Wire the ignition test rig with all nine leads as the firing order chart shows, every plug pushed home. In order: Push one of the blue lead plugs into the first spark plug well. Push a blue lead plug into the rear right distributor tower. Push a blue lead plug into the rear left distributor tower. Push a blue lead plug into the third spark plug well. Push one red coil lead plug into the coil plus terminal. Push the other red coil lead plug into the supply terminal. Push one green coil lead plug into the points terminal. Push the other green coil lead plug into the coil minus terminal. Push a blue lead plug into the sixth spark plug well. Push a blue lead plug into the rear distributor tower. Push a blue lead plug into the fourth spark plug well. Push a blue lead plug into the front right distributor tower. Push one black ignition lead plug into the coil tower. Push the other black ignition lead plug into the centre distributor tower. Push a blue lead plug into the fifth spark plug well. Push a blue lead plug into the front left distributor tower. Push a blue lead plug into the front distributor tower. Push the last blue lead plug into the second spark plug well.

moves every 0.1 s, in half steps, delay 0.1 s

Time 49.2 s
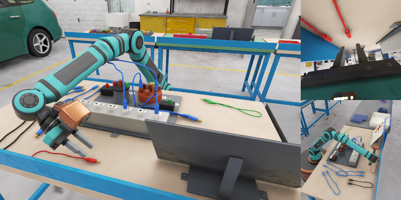C530 R448610360574564481525500597030

hold
hold
R502518501
R503538500
R503554500
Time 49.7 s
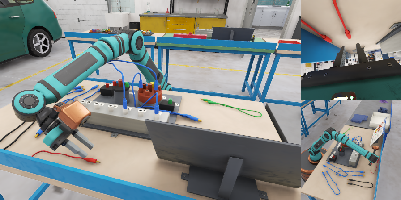C530 R448613360574564481525500597030

R503548500
R503530503
R503512503500500500500
R502500501
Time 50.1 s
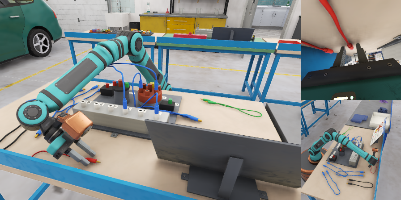C530 R448620360574564481525500597030

R502498501500500500470
hold
hold
hold
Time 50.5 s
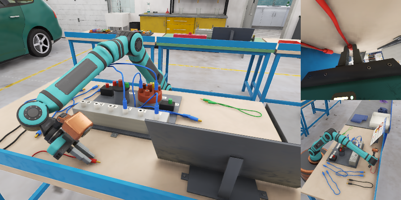C530 R448620360574564481525500597011

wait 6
R502476504
R498450509500498503500
R491416526502494510500
R481394547504488520500
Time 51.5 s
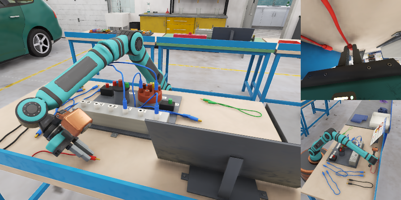C530 R448616361574565482524500597011

R471382570505484528500
R464376585506480536500
R458378595507478541500
R454380600506476545500
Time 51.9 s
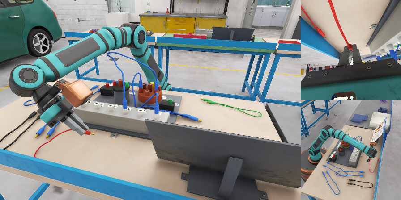C530 R442595373563577490515501599011

R451384603505474544500
R453384607503474545500
R457386611501474548500
R465390615498472551500
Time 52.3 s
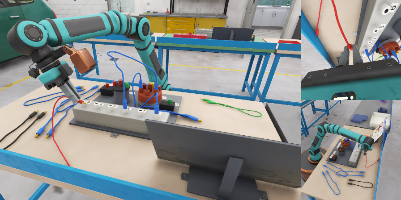C530 R433573394538593501497500600011

R478398624496470554500
R493408628493468557500
R511428631490468557500
R528442627489468556500
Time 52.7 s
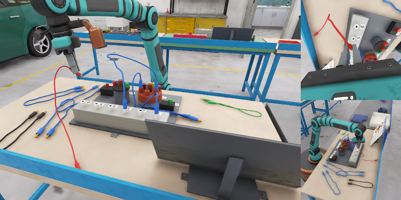C530 R430558413509600502481500598011

R542462620486470554500
R551474615485472551500
R558488611482472548500
R562502609481472547500
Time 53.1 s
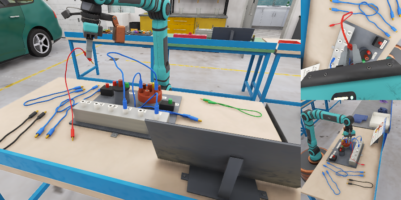C530 R438551436474596490462499592011

R565518609478472544500
R563546604478474541500
R558574595477476536500
R543604569483482525500
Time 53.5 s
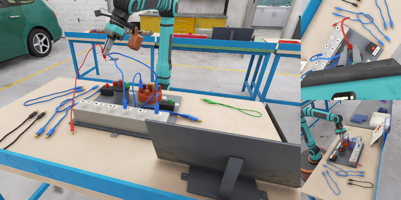C530 R449559455452583472448499585011

R527618545490488515500
R514606520
R506580508499498502500
R505542504
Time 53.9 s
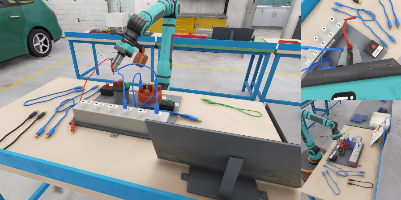C530 R453577460448578465443499582011

R502518504
hold
hold
hold
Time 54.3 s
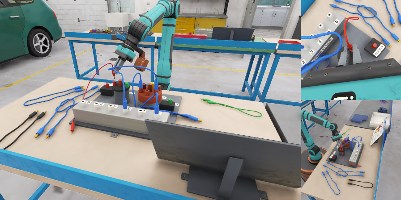C530 R453580460449578465443499582011

hold
hold
hold
hold
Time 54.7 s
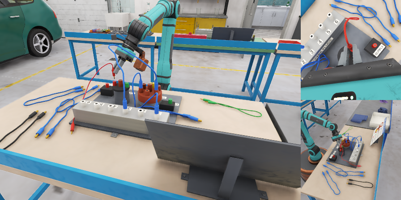C530 R453580460449578465443499582011

hold
hold
hold
hold
